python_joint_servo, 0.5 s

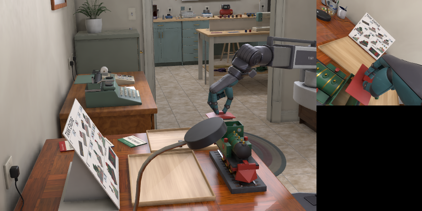R joints -30 98 108 -23 -68 38, 658 282 216, 1 0 -100, 100 -10 1, 13, tips 15 33 122, 24 62 122, 6 61 123, -7 29 65, -16 31 57. Torso joints 586. Base. Camera 1218 1713 659, -21 -94 -26, -97 23 -3
arm.servo_j([-0.524, 1.704, 0.108, -0.394, -1.185, 0.669])
arm.gripper.move(0.013)
arm.move_thumb(0.015, 0.033, 0.122)
arm.move_index(0.024, 0.062, 0.122)
arm.move_middle(0.006, 0.061, 0.123)
arm.move_ring(-0.007, 0.029, 0.065)
arm.move_little(-0.016, 0.031, 0.057)
torso.move(0.586)
base.move(0.000, 0.000, 0.000)

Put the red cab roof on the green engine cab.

arm.servo_j([-0.577, 1.687, 0.091, -0.421, -1.193, 0.716])
arm.gripper.move(0.000)
arm.move_thumb(0.016, 0.047, 0.117)
arm.move_index(0.023, 0.055, 0.121)
arm.move_middle(0.006, 0.053, 0.119)
arm.move_ring(-0.008, 0.028, 0.064)
arm.move_little(-0.016, 0.031, 0.058)
